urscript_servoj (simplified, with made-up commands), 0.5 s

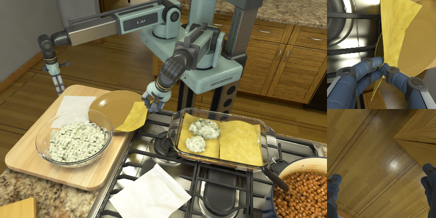R joints 0 86 214 0 -86 -90, 682 -170 896, 0 0 -100, 0 100 0, 126, tips 0 -75 146, 12 74 147, -12 74 147. L joints 38 101 17 24 -109 102, 417 338 1049, 12 -40 -91, 67 -64 37, 0, tips 0 5 146, 12 -5 148, -12 -6 146. Torso joints 677. Camera 767 990 1714, -40 -62 -67, -86 50 4
right: servoj([0.0000, 1.4977, 0.214, -0.0001, -1.4981, -1.5706])
right: rq_move(0)
right: set_thumb([0.000, -0.075, 0.146])
right: set_index([0.012, 0.074, 0.147])
right: set_middle([-0.012, 0.074, 0.147])
left: servoj([0.6640, 1.7674, 0.017, 0.4182, -1.9031, 1.7886])
left: rq_move(255)
left: set_thumb([0.000, 0.005, 0.146])
left: set_index([0.012, -0.005, 0.148])
left: set_middle([-0.012, -0.006, 0.146])
set_torso([0.677])

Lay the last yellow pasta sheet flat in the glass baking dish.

left: servoj([0.6568, 2.0407, 0.033, 0.1694, -1.9705, 1.8088])
left: set_thumb([0.000, -0.009, 0.140])
left: set_index([0.012, 0.006, 0.143])
left: set_middle([-0.012, 0.002, 0.143])
